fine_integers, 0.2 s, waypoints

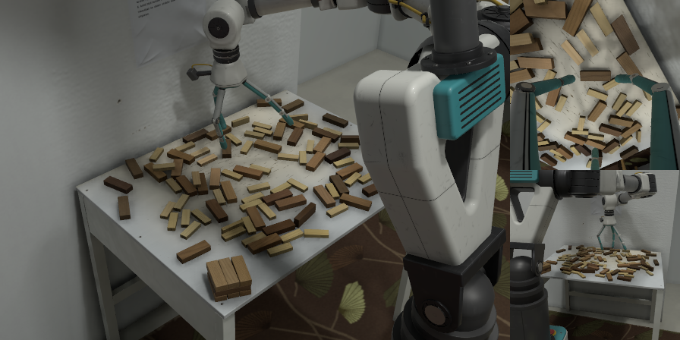R 704 -233 49, -5 -5 -100, 28 -96 4, 145, tips 0 -49 200, 43 25 200, -119 69 177. Base. Camera -222 681 881, 55 -59 -59, -73 -69 1
70396,-23279,4940,30644,4440,-865,14509,0,-4925,19961,4299,2484,19959,-11925,6933,17701,0,0,0

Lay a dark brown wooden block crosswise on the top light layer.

70459,-23252,3841,30653,4472,-870,14476,0,-4904,19960,4294,2442,19956,-11903,6929,17706,2,7,0
